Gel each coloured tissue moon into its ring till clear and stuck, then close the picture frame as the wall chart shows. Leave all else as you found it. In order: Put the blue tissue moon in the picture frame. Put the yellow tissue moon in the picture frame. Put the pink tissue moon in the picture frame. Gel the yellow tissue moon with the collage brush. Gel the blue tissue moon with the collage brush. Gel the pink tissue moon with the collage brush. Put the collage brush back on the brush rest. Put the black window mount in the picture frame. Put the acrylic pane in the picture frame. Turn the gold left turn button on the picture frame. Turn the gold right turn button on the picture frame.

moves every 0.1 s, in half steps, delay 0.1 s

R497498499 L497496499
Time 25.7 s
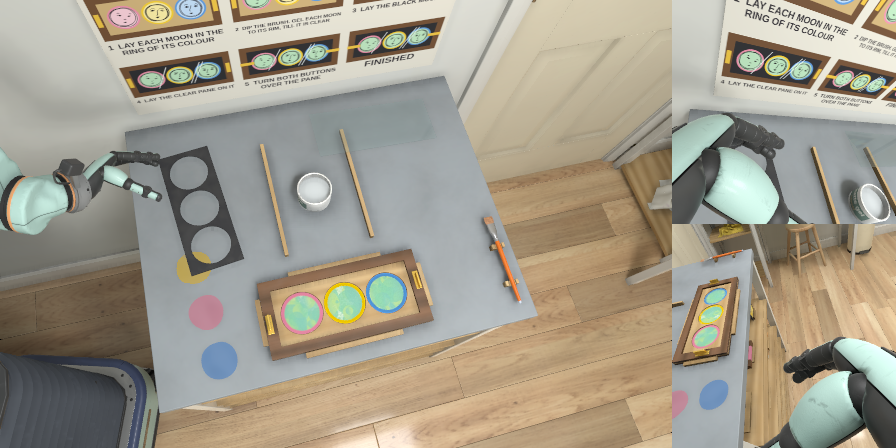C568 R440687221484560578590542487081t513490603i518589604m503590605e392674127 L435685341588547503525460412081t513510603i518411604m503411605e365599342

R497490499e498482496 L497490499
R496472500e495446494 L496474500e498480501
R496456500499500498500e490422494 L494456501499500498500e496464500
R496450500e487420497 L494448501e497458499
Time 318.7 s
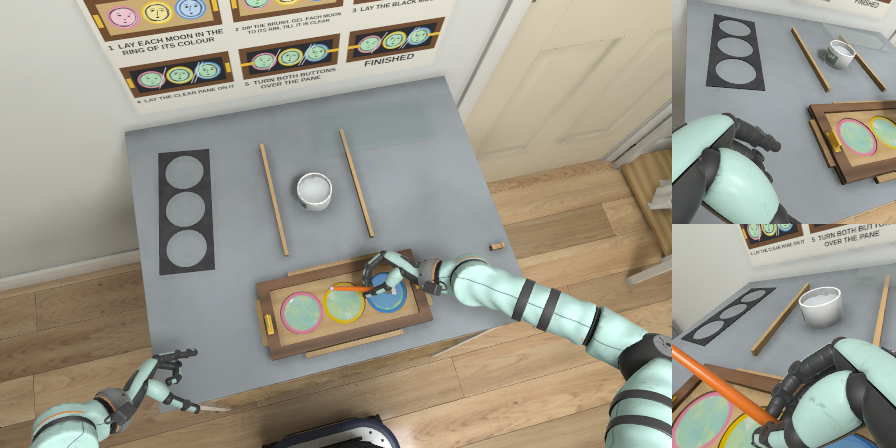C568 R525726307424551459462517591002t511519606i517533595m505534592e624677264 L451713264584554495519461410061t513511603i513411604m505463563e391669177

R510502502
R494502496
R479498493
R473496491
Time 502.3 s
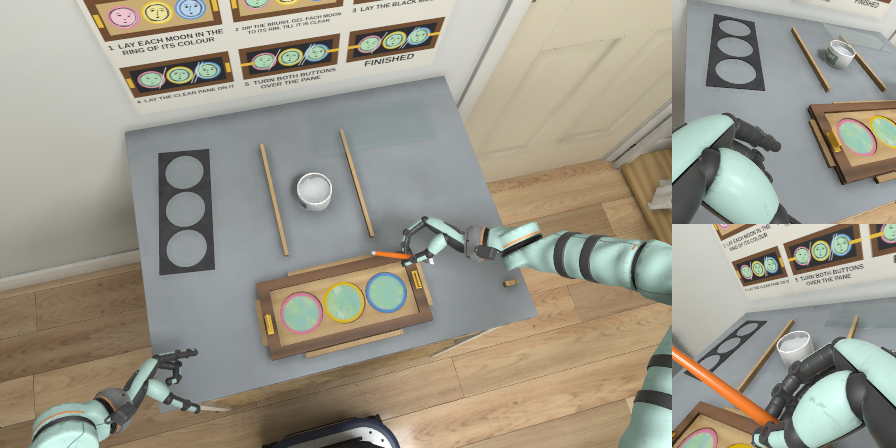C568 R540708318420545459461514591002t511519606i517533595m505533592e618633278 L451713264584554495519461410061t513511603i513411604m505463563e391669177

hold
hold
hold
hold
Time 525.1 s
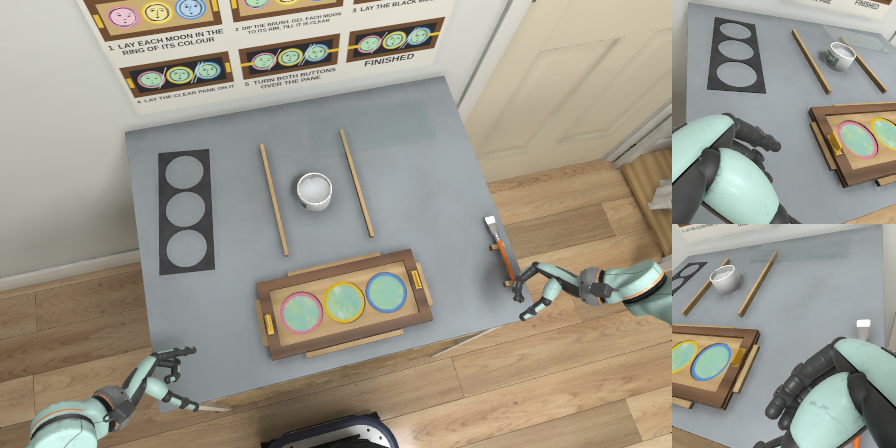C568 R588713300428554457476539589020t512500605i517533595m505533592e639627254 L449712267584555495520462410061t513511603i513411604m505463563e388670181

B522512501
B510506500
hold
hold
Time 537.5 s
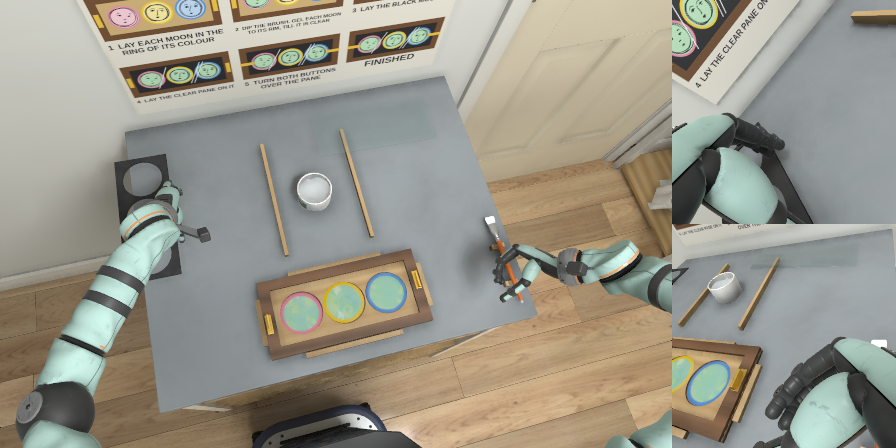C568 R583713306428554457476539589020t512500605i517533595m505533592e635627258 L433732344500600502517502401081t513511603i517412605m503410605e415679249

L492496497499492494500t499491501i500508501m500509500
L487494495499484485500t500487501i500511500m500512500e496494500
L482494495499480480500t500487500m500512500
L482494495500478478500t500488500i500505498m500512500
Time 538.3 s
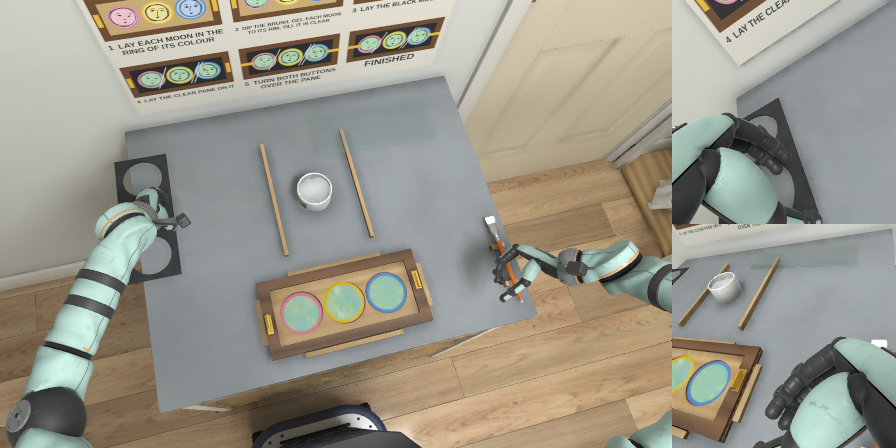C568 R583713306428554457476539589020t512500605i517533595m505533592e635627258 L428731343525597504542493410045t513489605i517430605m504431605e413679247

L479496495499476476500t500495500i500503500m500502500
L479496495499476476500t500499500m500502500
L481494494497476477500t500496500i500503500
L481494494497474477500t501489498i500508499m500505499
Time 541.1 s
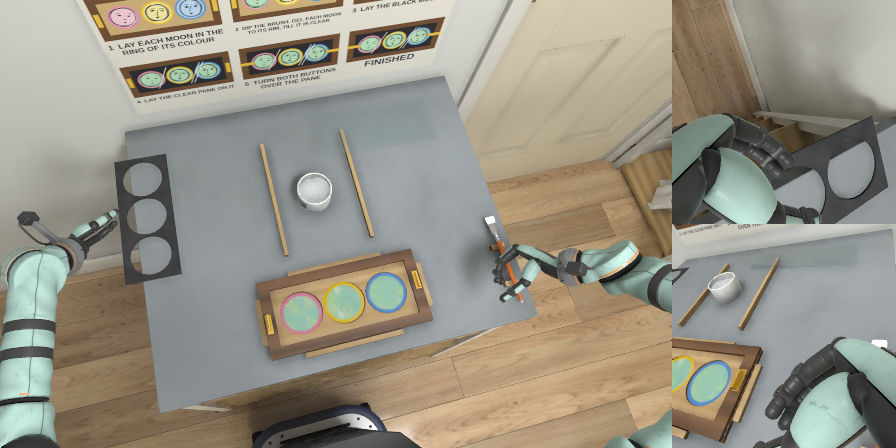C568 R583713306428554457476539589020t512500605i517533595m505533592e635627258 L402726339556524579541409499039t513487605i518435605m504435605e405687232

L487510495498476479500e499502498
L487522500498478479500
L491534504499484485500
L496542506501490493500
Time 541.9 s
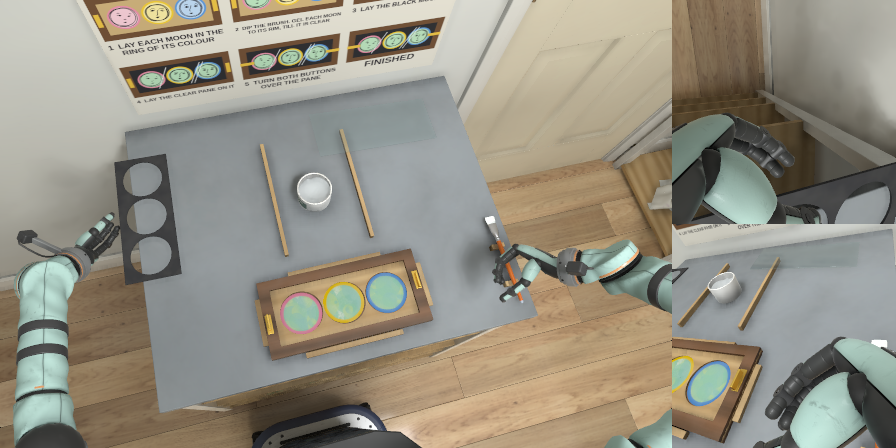C568 R583713306428554457476539589020t512500605i517533595m505533592e635627258 L398739341545516588525403505039t513487605i518435605m504435605e410689236

hold
hold
hold
L509502500
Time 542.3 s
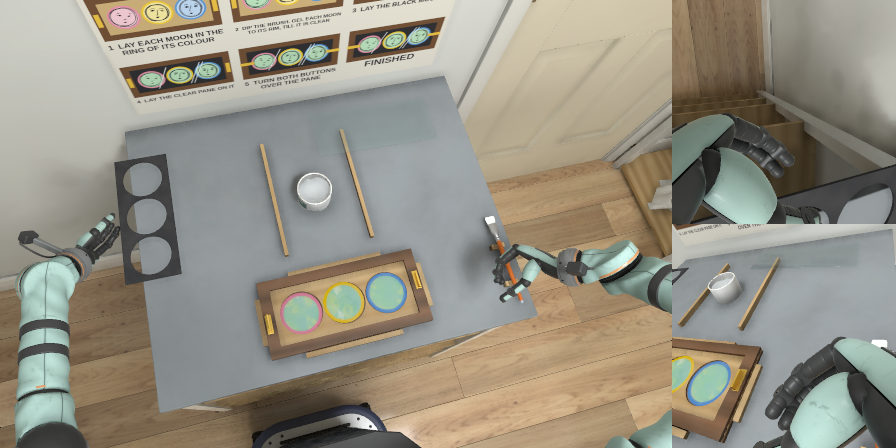C568 R583713306428554457476539589020t512500605i517533595m505533592e635627258 L398739341545516588525403505039t513487605i518435605m504435605e410689236

L519508502
L523506502
L521500503
L513498500
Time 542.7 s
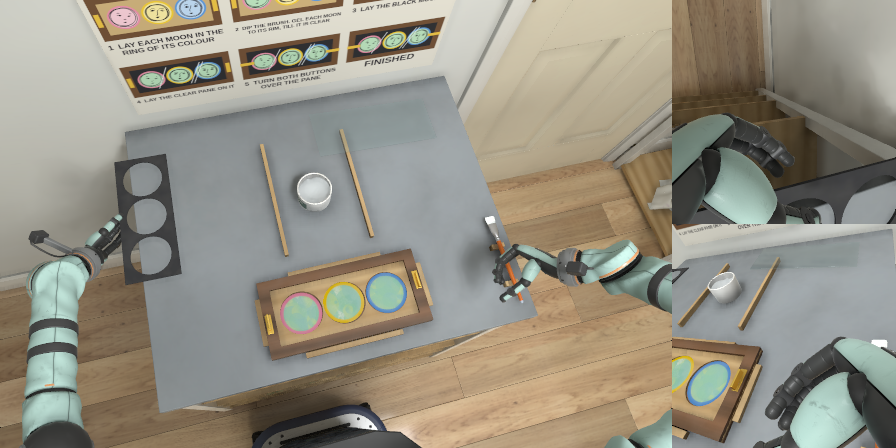C568 R583713306428554457476539589020t512500605i517533595m505533592e635627258 L403741342545516588525403505039t513487605i518435605m504435605e412691236

hold
hold
hold
Lt500495500i500505500m500505500
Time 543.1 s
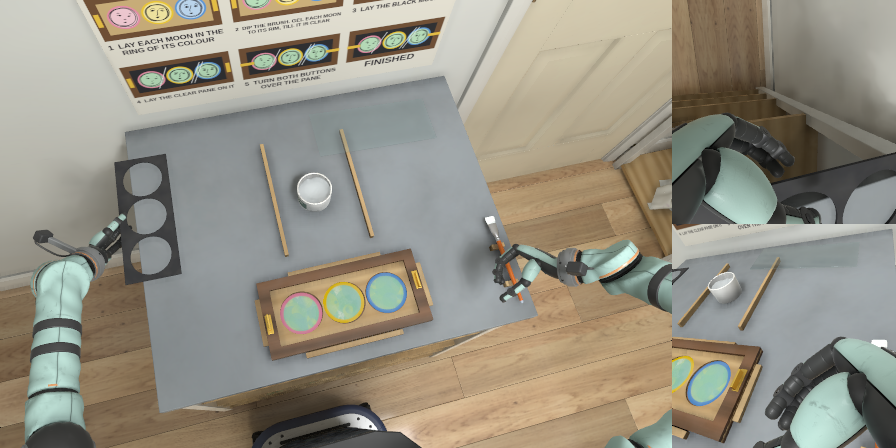C568 R583713306428554457476539589020t512500605i517533595m505533592e635627258 L404741342545516588525403505039t513487605i518435605m504435605e412691236

hold
Lt500495500i500505500m500505500
Lt500495500i500504500m500505500
Lt500496500i500504500m500505500
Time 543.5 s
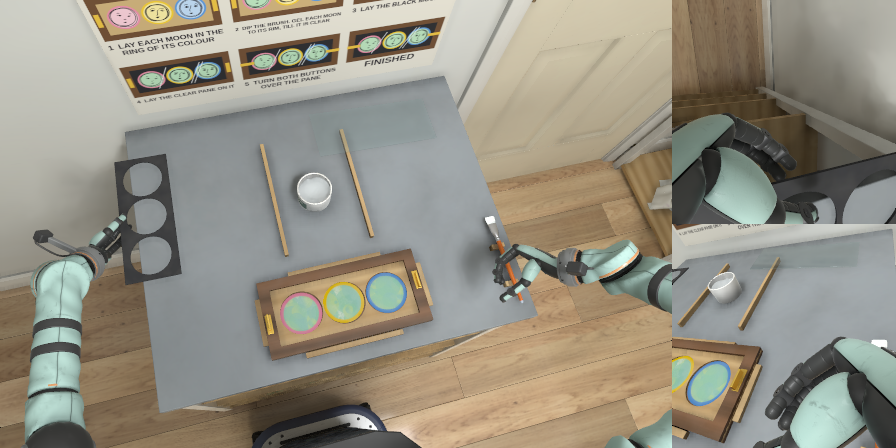C568 R583713306428554457476539589020t512500605i517533595m505533592e635627258 L404741342545516588525403505028t513481605i518441605m504441605e412691236

Lt500496500i500504500m500505500
Lt500495500i500504500m500505500
Lt500495500i500504500m500505500
Lt500495500i500504500m500505500
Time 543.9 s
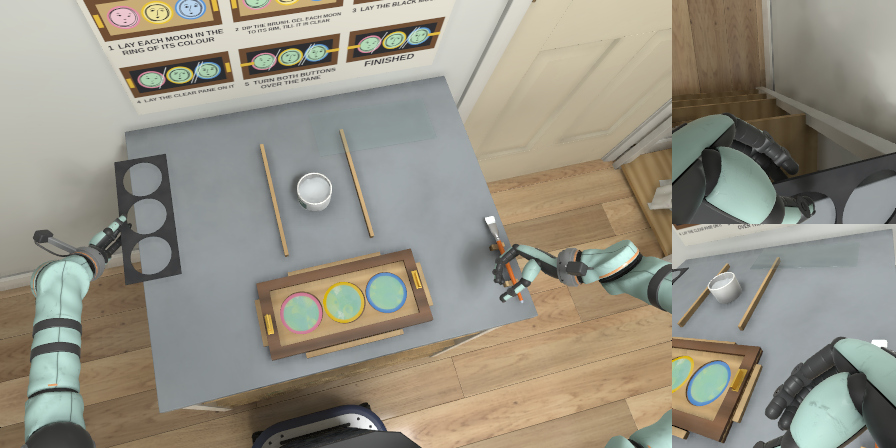C568 R583713306428554457476539589020t512500605i517533595m505533592e635627258 L404741342545516588525403505017t513476605i518446605m504447605e412691236

Lt500495500i500505500m500505500
Lt500495500i500505500m500505500
Lt500495500i500505500m500505500
Lt500495500i500505500m500505500
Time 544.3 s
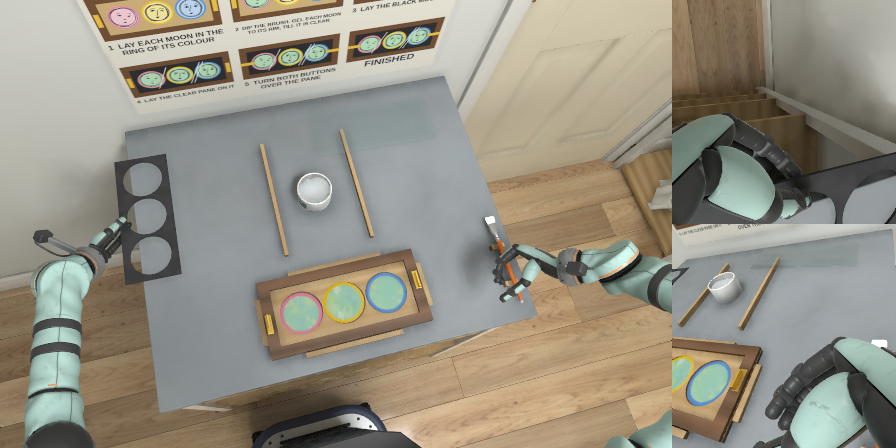C568 R583713306428554457476539589020t512500605i517533595m505533592e635627258 L404741342545516588525403505005t513470605i518451605m504453605e412691236

Lt499495500i500505500m500505500
Lt499494500i500505500
Lt500495498i500503499m500501499
Lt501487494i499508496m500503497
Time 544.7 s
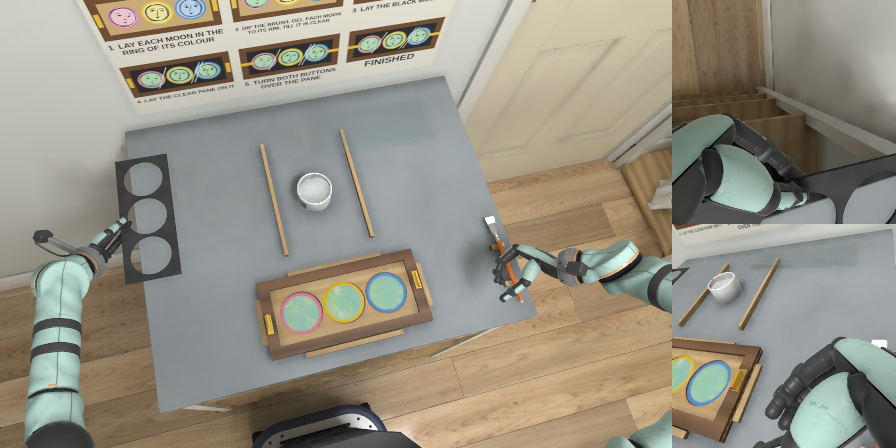C568 R583713306428554457476539589020t512500605i517533595m505533592e635627258 L404741342545516588525403505000t513468606i518454606m504456606e412691236

Lt502481491i499512494m500506496
Lt502480491i499513494
hold
hold
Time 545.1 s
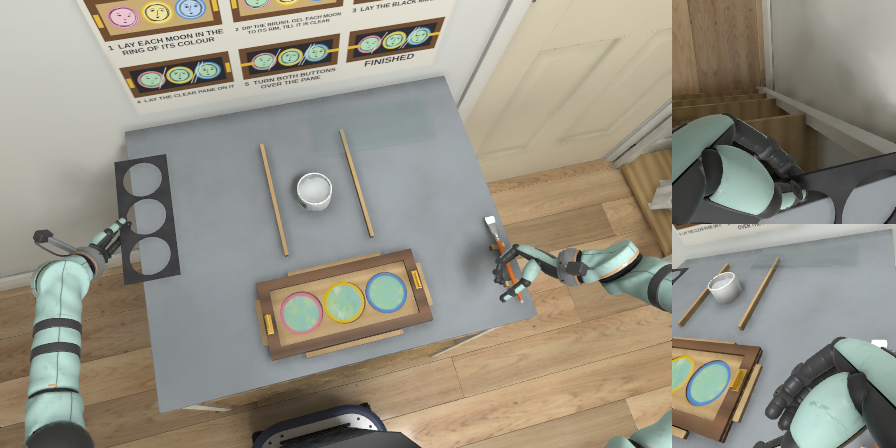C568 R583713306428554457476539589020t512500605i517533595m505533592e635627258 L404741342545516588525403505000t514466604i520455605m503458604e412691236

hold
Li496513494
hold
hold
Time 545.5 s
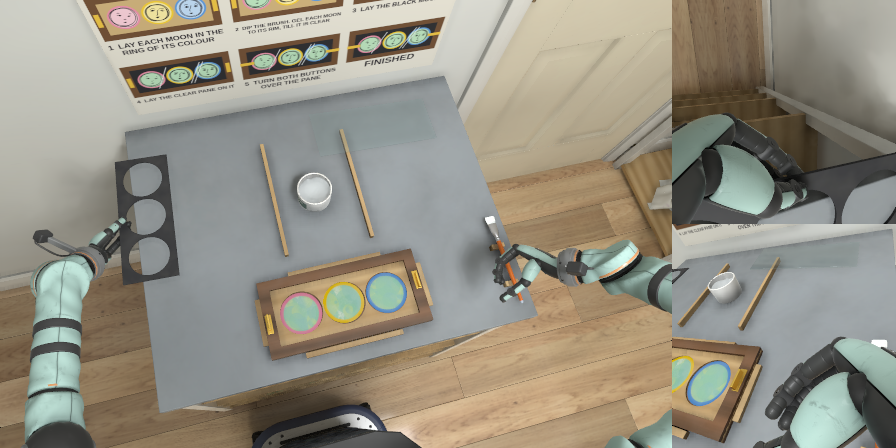C568 R583713306428554457476539589020t512500605i517533595m505533592e635627258 L404741342545516588525403505000t514465604i516454605m503458604e412691236

hold
hold
hold
Lt500483493i502514494
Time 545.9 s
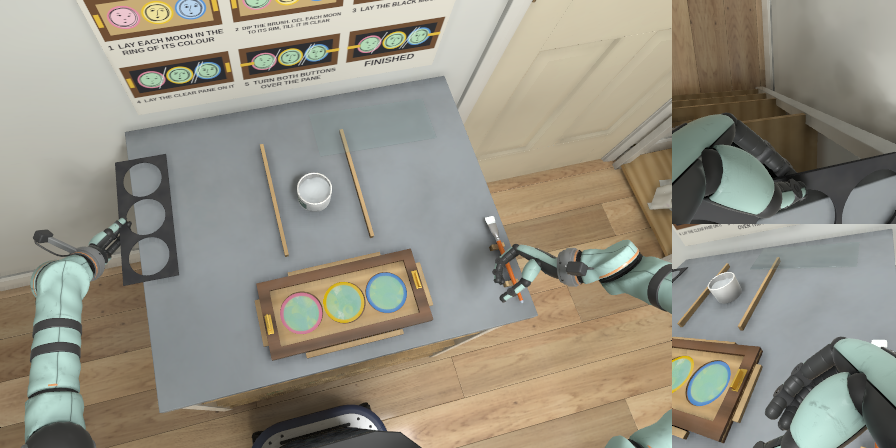C568 R583713306428554457476539589020t512500605i517533595m505533592e635627258 L404741342545516588525403505000t514465604i515454605m503458604e412691236

hold
hold
Lt498482492m501504498
hold
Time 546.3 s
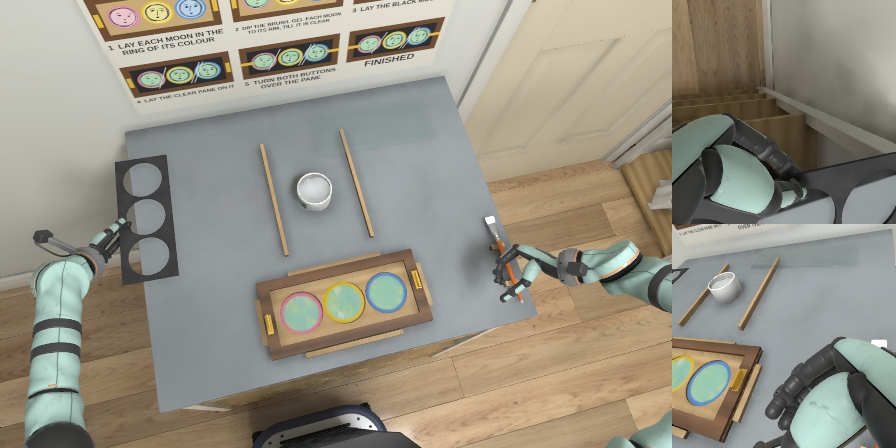C568 R583713306428554457476539589020t512500605i517533595m505533592e635627258 L404741342545516588525403505000t515465604i519454605m503459604e412691236

hold
L502484499
L504470498
L505464497
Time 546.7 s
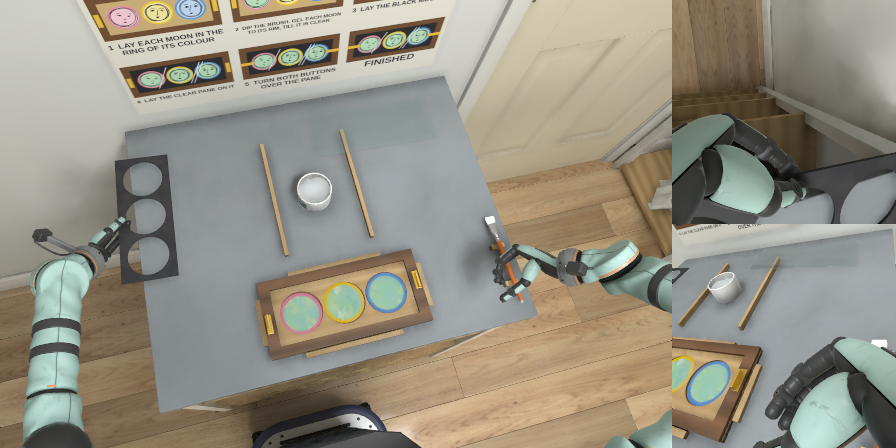C568 R583713306428554457476539589020t512500605i517533595m505533592e635627258 L404738342545517588525403505000t514465604i519454605m504458604e411691235

L505460497500500500500
L508452498
L510444497
L514436497500500500500
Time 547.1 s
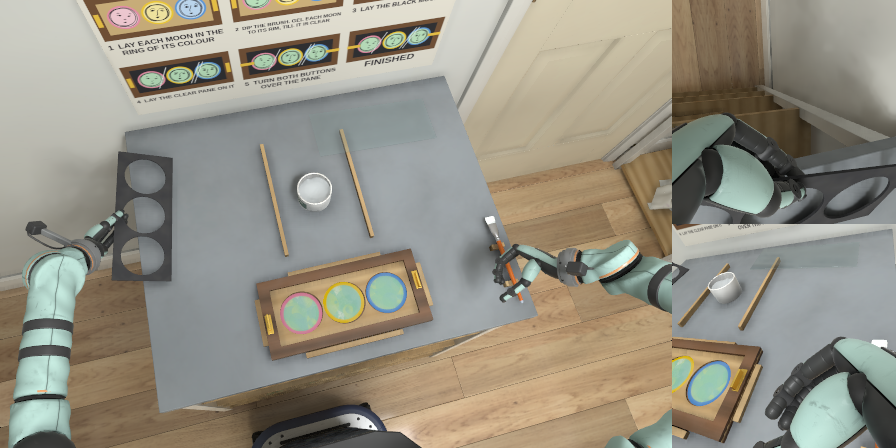C568 R583713306428554457476539589020t512500605i517533595m505533592e635627258 L406728342544517588525403506000t513464604i519455605m504459604e407689232

L516430496
L515428495
L520430495
L528436493500508500500
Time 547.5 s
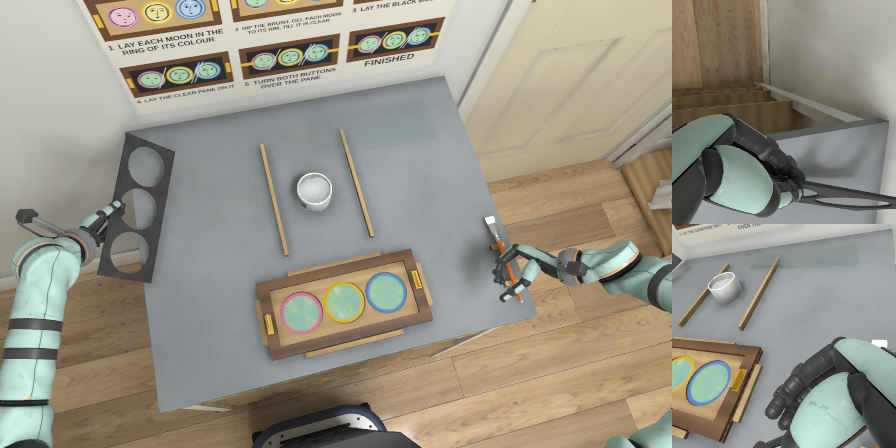C568 R583713306428554457476539589020t512500605i517533595m505533592e635627258 L410713342544517588526404506000t511463603i519456605m504458604e402685231

L538442488501514502500t503484493i498513494m500505498
L557456480502522504500
L570470474502530504500
L578480472503534505500t504484493m501506497
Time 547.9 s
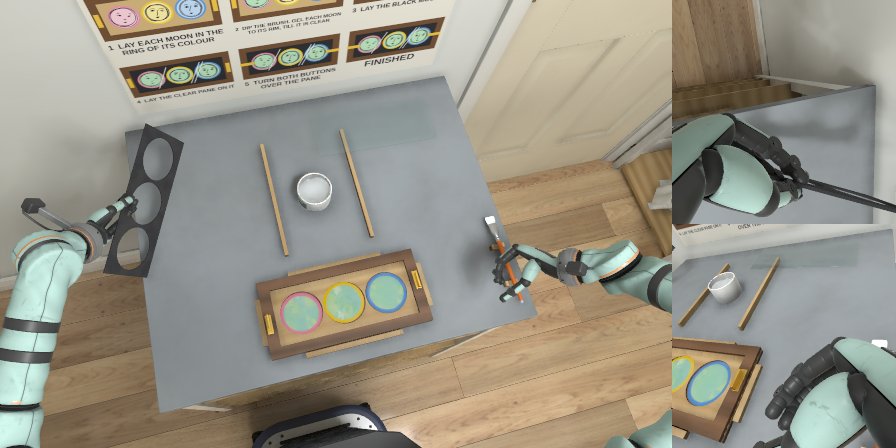C568 R583713306428554457476539589020t512500605i517533595m505533592e635627258 L422704338557518580529404502000t511462603i522460604m503459605e400683230

L580488472501534506500
L580490472500536504500
L580488472500536504500
L582488472501536506500t505484493i494511494m500507496
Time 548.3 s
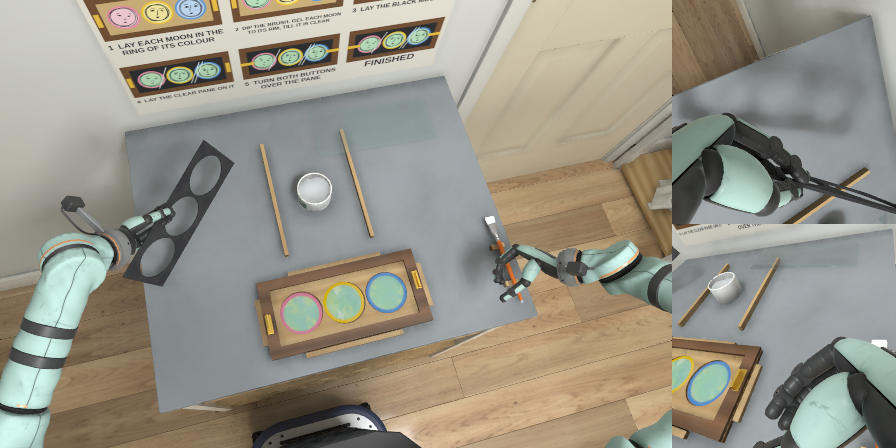C568 R583713306428554457476539589020t512500605i517533595m505533592e635627258 L441702331574521564533406493000t511462603i522460604m504459605e400683230

L582490472501536506500
L584492472502536504500
L584494472501534502500
L587496472501532502500t507483492
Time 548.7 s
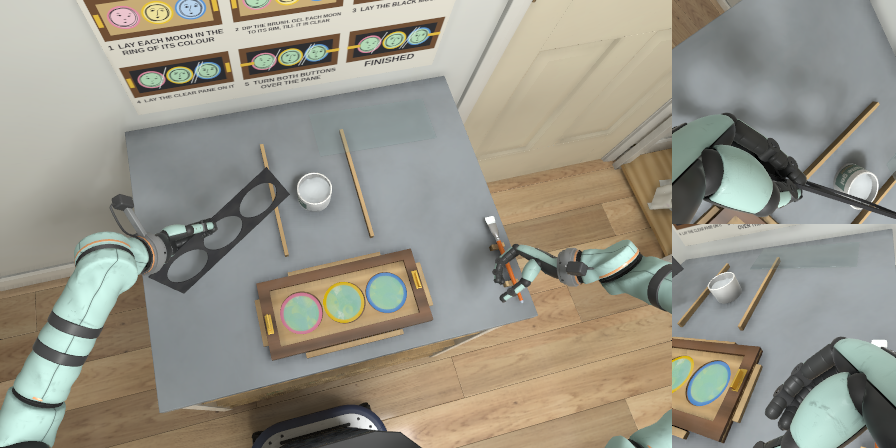C568 R583713306428554457476539589020t512500605i517533595m505533592e635627258 L458700326586524545533407485000t510463603i519458604m504459604e402683233

L587502472501532502500
L590504473500532500500
L589506472499530498500t508483492
L589504472500528500500e541512529
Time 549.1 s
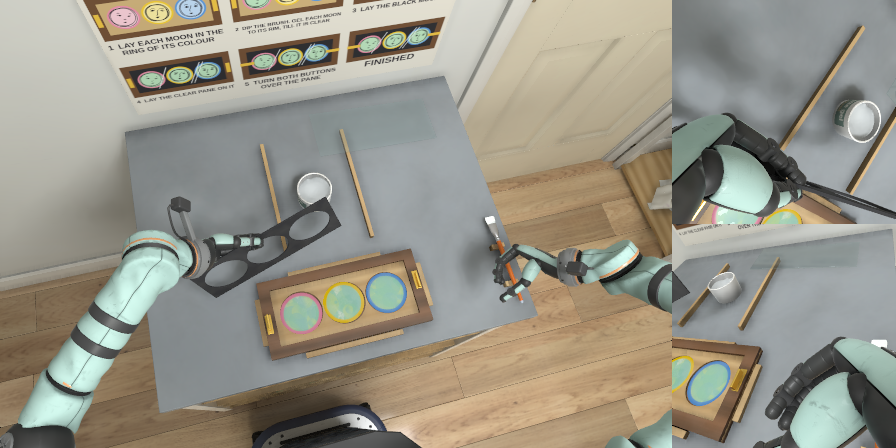C568 R583713306428554457476539589020t512500605i517533595m505533592e635627258 L480702318595524520529407476000t510463603i519458604m504459604e410685240

L590504473500530500500e546512531
L590506473500530500500
L589504472500528500500t509483492
L582504472500526500500
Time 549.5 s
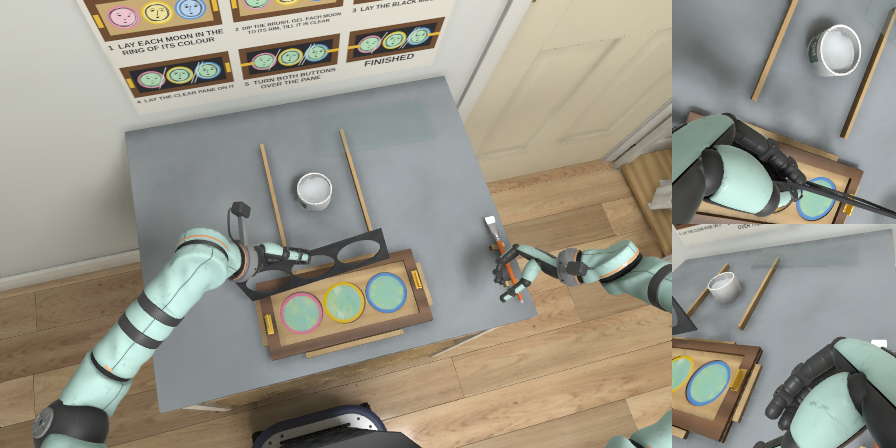C568 R583713306428554457476539589020t512500605i517533595m505533592e635627258 L501704312597525499523407470000t511463603i519458604m504459604e420687247

L572504478499524498500
L554502482499518498500t510483492m500508495
L534498488500512500500
L516498492
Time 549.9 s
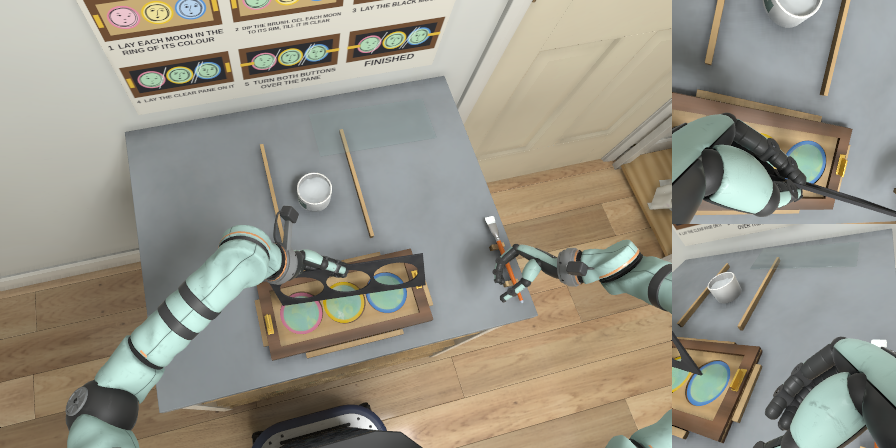C568 R583714306428554457476539589020t512500605i517533595m505533592e635627258 L513705308596524485519407468000t511463603i519458604m503460604e427687251

Lt511483492m502505497
L498496496502500499500
hold
L498498496500500500500
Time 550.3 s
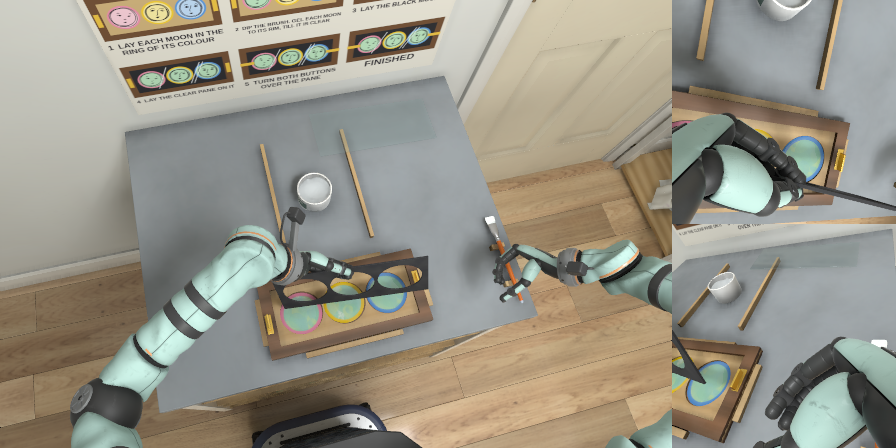C568 R583713306428554457476539589020t512500605i517533595m505533592e635627258 L514705307596524484518407467000t511463603i519458604m504460604e428687251

L500504491493496504500
L500510482487492509500
L501516475481490512500
L503518474479488512500t511483492m500507496e504496504
